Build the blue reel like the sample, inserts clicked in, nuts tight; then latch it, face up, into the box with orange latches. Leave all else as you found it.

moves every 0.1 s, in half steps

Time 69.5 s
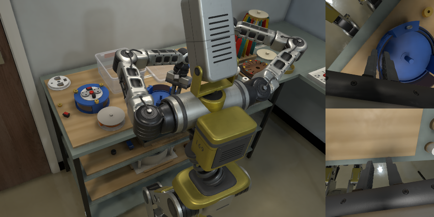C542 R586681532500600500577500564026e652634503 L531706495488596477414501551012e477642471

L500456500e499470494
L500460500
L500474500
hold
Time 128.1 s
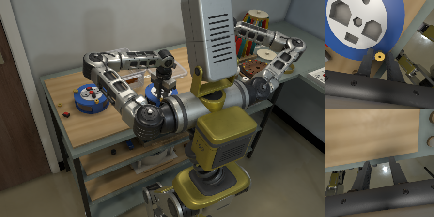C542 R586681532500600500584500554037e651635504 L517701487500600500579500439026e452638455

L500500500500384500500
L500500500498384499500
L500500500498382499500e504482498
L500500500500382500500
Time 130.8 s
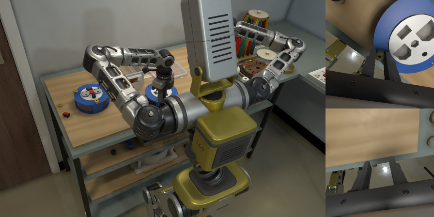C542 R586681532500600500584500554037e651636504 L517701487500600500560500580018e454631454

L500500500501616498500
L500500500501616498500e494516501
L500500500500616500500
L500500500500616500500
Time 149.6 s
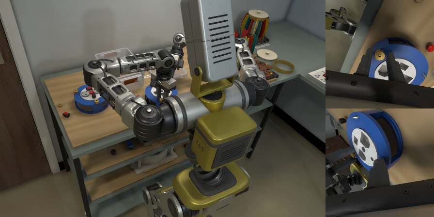C542 R526698519480571432520571568000e601650525 L517701487500600500428500569030e452647456

R506466518
R502478510
hold
hold
hold
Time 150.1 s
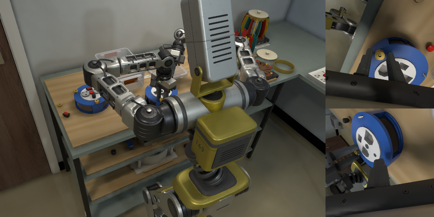C542 R526695521480571432520570568000e601649525 L517701487500600500428500569030e452647456

L500486500
L496470499500498500500
L477456499500480500500
L457454498500460500500e474470468
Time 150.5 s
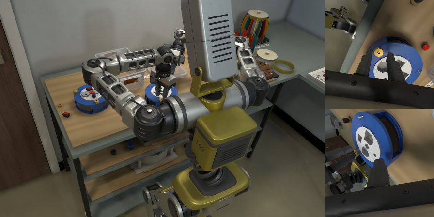C542 R527695521480571432520570568000e601649525 L515695487500600500424500565030e451644454

L442468498500444500500e465476458
R502500501 L433488499500434500500e461490453
L428500500500430500500
L428502500500430500500
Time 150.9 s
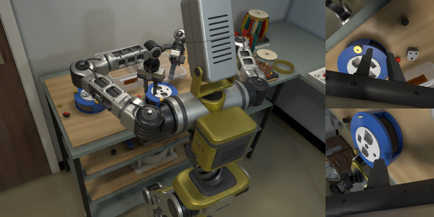C542 R527695521480571432520570568000e601649525 L501691487501600500403501524030e443641444

L429502498500430500500
L429502498499430502500
L429502498499430502500
L428500500500430500500e477496452
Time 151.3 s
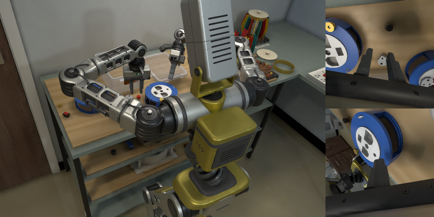C542 R527695521480571432520570568000e601649525 L486692486500600500404500472030e436642434

L428500500500430500500
L429500498500430500500
L429502498499430502500
L428502500499430502500
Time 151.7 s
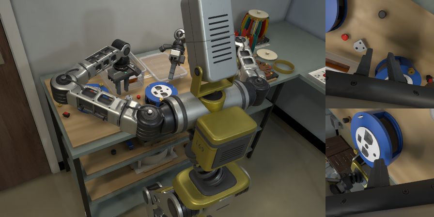C542 R527695521480571432520570568000e601649525 L470692486501600500431500428030e432643425

L429502498500430500500
L429502498500430500500e491496467
L429502498500432500500
L430500499499432502500
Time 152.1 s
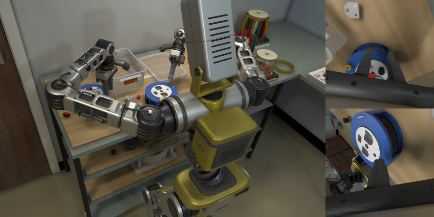C542 R527695521480571432520570568000e601649525 L455692486501600500476500403030e430643418

L429500498499430502500
L428500500502430501500
L428502500502430501500
L429502498500430500500
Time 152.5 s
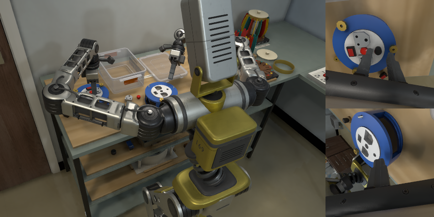C542 R527695521480571432520570568000e601649525 L439692485501600500528500404030e430644414

L429500498499430502500
L429500498499430502500e500496497
L430502499500432500500e500496503
L428500500500432500500e502496504
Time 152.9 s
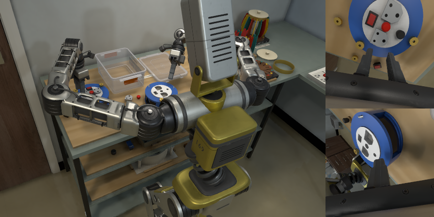C542 R527695521480571432520570568000e601648525 L424692485501600500572499431030e429644413

L428502500500430500500e502498510
L430500499500430503500
L429508498499430502500
L432520498500434500500
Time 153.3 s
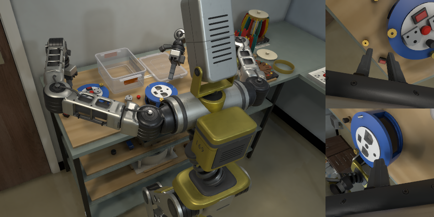C542 R527695521480571432520570568000e601649525 L409693485501600500597499476030e430644416

L446548499500446500500
L463570501500464503500
L482564500500482503500
L493544499
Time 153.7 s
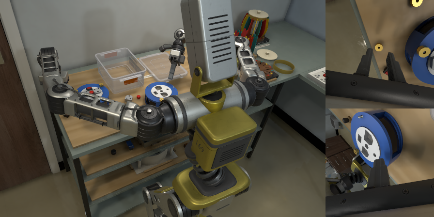C542 R527695521480571432520570568000e601649525 L400705485500600500600500505030e430649419

L498520499
L500506500
hold
hold
L501514498500496500500
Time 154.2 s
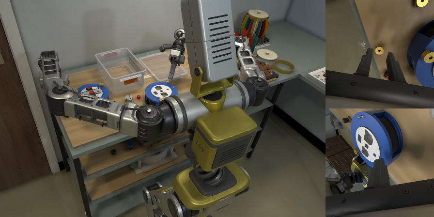C542 R527695521480571432520570568000e601649525 L400708484500600500600500505030e430650419

L500530497501494498500
L500536497e500504500
L500530500500498500500e500504503
L502516501
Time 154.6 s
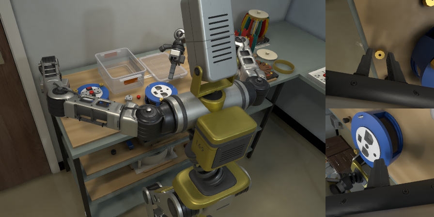C542 R527695521480571432520570568000e601648525 L400714484500600500600500508030e430651419

hold
hold
hold
L500500500500500500470
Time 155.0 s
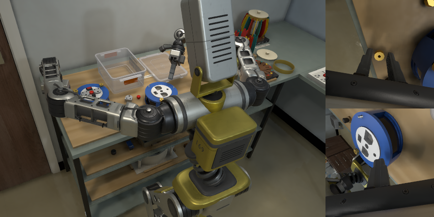C542 R527695521480571432520570568000e601649525 L400715484500600500600500508030e430652419

hold
hold
hold
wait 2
R500484500 L500484500
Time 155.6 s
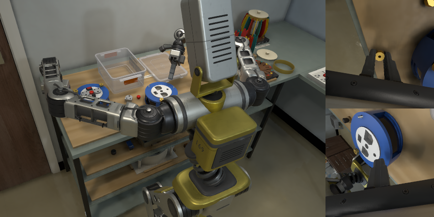C542 R527695521480571432520570568000e601649525 L400715484500600500600500508018e430652419

R504468501503500500500 L500464500
R529454506511498499500 L506432502500498500500
R559450510521498494500 L521410507500496500500
R588464516532498493500e584450484 L553410515500488500500
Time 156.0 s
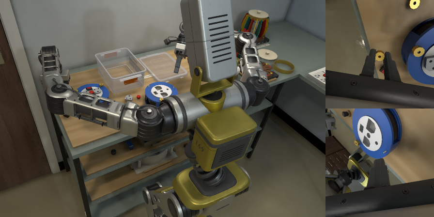C542 R535685522483579441521562576000e608643525 L403699485500600500599500511018e430648418

R606484520539498491500e594456477 L586426525498478499500
R613494523540496489500 L609454531498472499500
R613494523541496488500 L621476535500470500500e507478514
R613494523541496488500 L624486535500470500500
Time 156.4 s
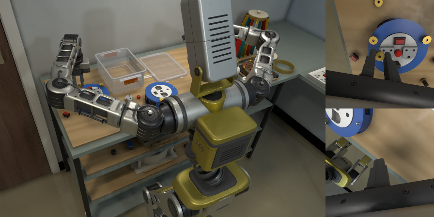C542 R559683527490594467523534591000e628636518 L427691492500600500595500531018e431642419

R613492521540496489500 L624484535498470499500
R610492521539496488500 L624486535500468497500
R600492520537496489500 L626486536501468498500
R575494516528496492500 L624488535501468498500e527480556
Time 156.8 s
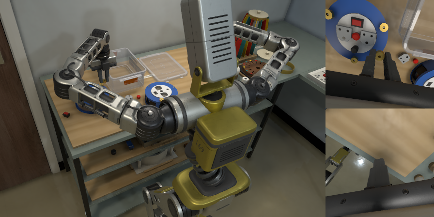C542 R581682531497600495522506597000e647638508 L453687500500600500586500551018e434639428

R549496512518498494500 L624486535500468500500e534476562
R523498506 L624486535500470500500e542478566
R507500501503500497500 L626486536501470498500e549480569
L624486535501468498500e556480570
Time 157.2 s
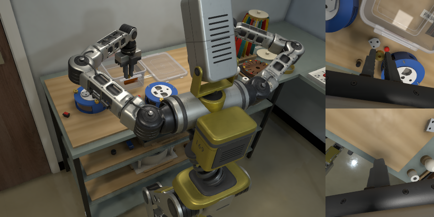C542 R586681532500600500521500598000e651639505 L480684507500600500572500569018e443634443

L620490534500468500500e563482568
L605512530500474500500e557494557
L582534524501480498500
L544542513500488497500
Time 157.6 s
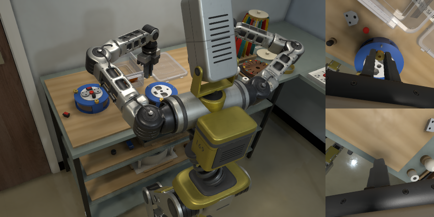C542 R586681532500600500521500598000e651639505 L501688513500600500559500581018e455633455

L513538506
L500522500
hold
hold
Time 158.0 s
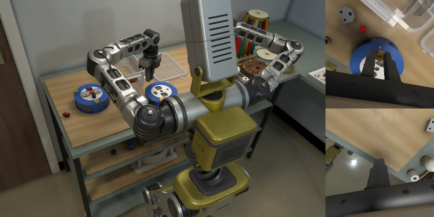C542 R586681532500600500521500598000e651639505 L501692513501600500558500581018e456636457

hold
L499508502
L499518502502498501500
L499524502
L498522499500500500500
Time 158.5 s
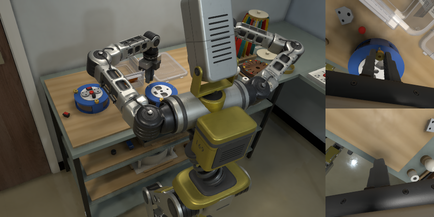C542 R586681532500600500521500598000e651639505 L501695513500600500557500582018e456637457

L500514500
L500506500
hold
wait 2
L500502500
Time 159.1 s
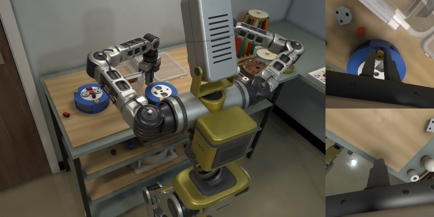C542 R586681532500600500521500598000e651639505 L501697513500600500558500582018e455638457

L500508500
L500512500
L500510500
L500510500
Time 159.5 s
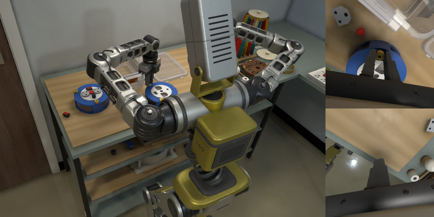C542 R586681532500600500521500598000e651639505 L501699513500600500558500582018e455639457

L500510500
L500510500
L500510500
hold
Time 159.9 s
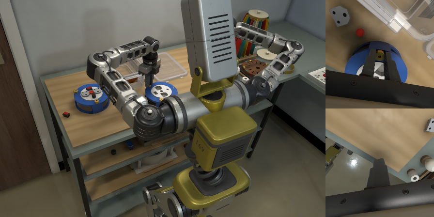C542 R586681532500600500521500598000e651639505 L501700513500600500558500582018e455640458

L500500500
hold
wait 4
L500502500500528500500
L500502500500558500500
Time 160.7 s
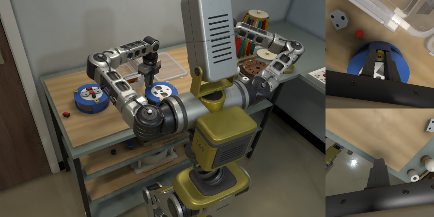C542 R586681532500600500521500598000e651639505 L501701513500600500568500573018e455640458

L500502500500584500500
L500502500500600500500e500508503
L500502500500608500500
L500502500500610500500
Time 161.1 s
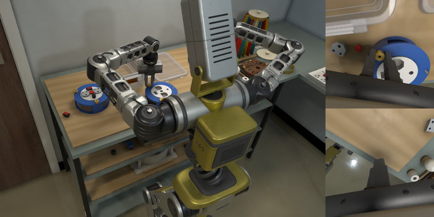C542 R586681532500600500521500598000e651639505 L501701513500600500600500509018e455642458

L500502500500610500500e498506499
L500502500500610500500
L498502499500612500500
L498502499501612498500e499506502
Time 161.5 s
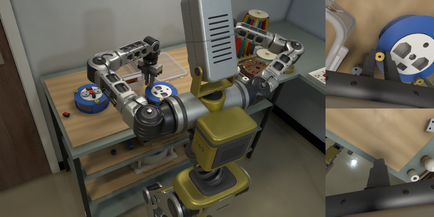C542 R586681532500600500521500598000e651639505 L501701513500600500574500433018e455644458

L497502500500610500500
L497502500500610500500
L497502500502610501500
L499502502502610501500e500504500
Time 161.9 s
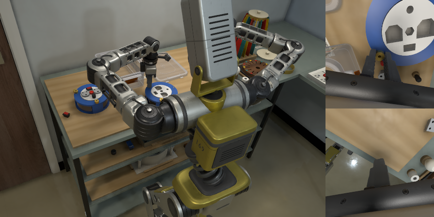C542 R586681532500600500521500598000e651638505 L501701513500600500503500400018e455646458

L499502502500612500500
L499502502500612500500
L499502502501610498500e498502499
L499502502501610498500
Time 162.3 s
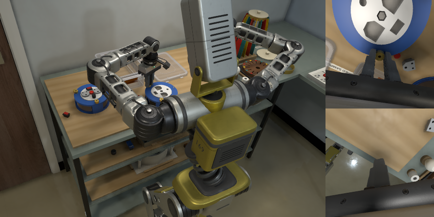C542 R586681532500600500521500598000e651639505 L501701513500600499429500430018e455646458

L499502502502610501500
L499502502503610500500e497500497
L499502502501612498500
L499502502500608500500
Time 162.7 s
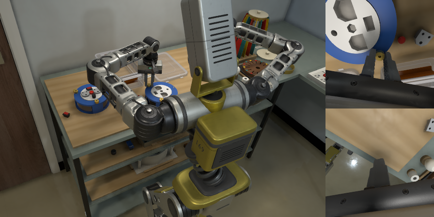C542 R586681532500600500521500598000e651639505 L501701513500600500400500503018e454647458

L500502503500592500500
L500502503500572500500
L500502503500542500500
hold
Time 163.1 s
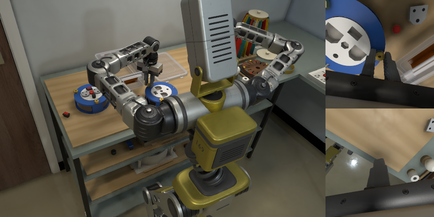C542 R586681532500600500521500598000e651639505 L501701513500600499411500546018e455648458

hold
hold
L500500500500500500500
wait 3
L500500500500500500510
L500500500500500500508
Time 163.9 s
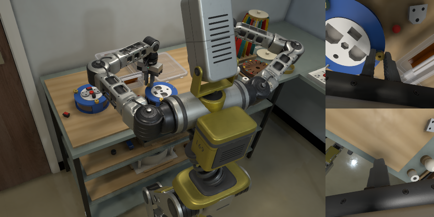C542 R586681532500600500521500598000e651639505 L501701513500600500411500546020e454648458

hold
hold
L500500500500488500500
L502502501501462498500
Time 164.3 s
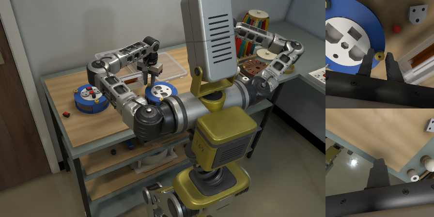C542 R586681532500600500521500598000e651639505 L501701513500600500410500543026e454648458

L502502501501432498500
L499502502500406500500
L499500502500392500500e502494501
L500500500500386500500
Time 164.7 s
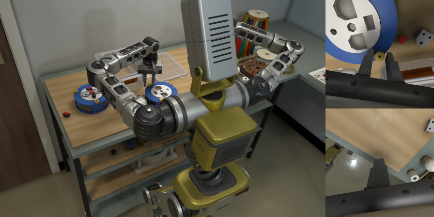C542 R586681532500600500521500598000e651639505 L501701513500600500402500482026e454648458

L501498498500384500500
L498500499500384500500e502494501
L500500500500384500500
L500500500500382500500
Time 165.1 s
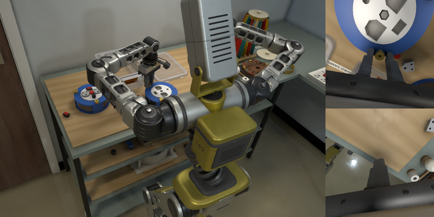C542 R586681532500600500521500598000e651639505 L501701513500600501449500414026e454647458

L500500500498384499500e503494503
L500500500498384499500
L500500500500384500500
L500500500500384500500e502494501
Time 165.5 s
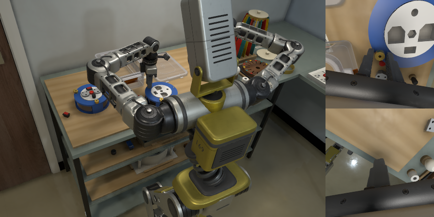C542 R586681532500600500521500598000e651639505 L501701513500600500532500405026e454647458

L500500500500384500500
L500500500500384500500e500488497
L500502500500384500500
L500500500500382500500
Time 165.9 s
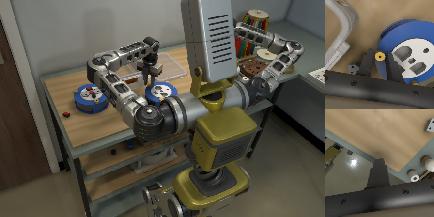C542 R586681532500600500521500598000e651639505 L501701513500600500593500462026e455645458

L500498500500382500500
L500500500500384500500e502494501
L500500500500384500500
L500500500501384498500e500486497
